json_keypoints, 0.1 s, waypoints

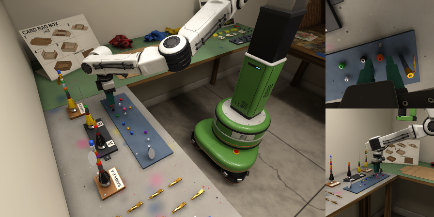R 840 -179 869, 0 0 -100, -11 -99 0, 25. Base. Camera 1029 573 1447, -42 -63 -65, -84 55 0
{"arm": {"points": [839.4, -178.8, 989.3, 842.1, -156.2, 869.3, 837.2, -200.8, 869.2]}, "base": [0.0, 0.0, 0.000]}

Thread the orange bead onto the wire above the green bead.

{"arm": {"points": [838.9, -179.0, 962.5, 841.5, -156.3, 842.6, 836.9, -200.9, 842.4]}, "base": [0.8, 0.5, 0.000]}
